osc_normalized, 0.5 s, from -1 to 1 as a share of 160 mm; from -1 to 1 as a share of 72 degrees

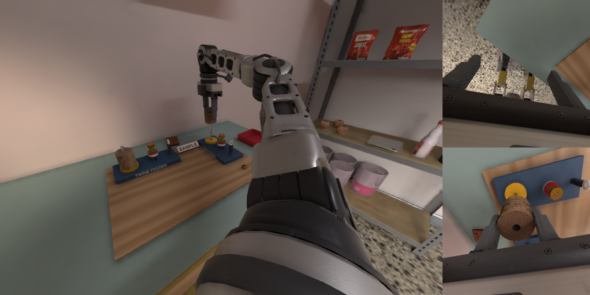R 385 -620 163, 0 0 -100, -87 48 0, 51. L 429 91 287, 0 0 -100, 0 -100 0, 110. Base. Head -65 30. Camera 79 -82 346, 37 -78 -50, -90 -43 0

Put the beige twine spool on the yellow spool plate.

[0.005, 0.001, -0.027, 0.000, 0.000, 0.000, 0.29, 0.000, 0.000, 0.000, 0.000, 0.000, 0.000, -1.00, 0.000, 0.000, 0.000, 0.000, 0.000]
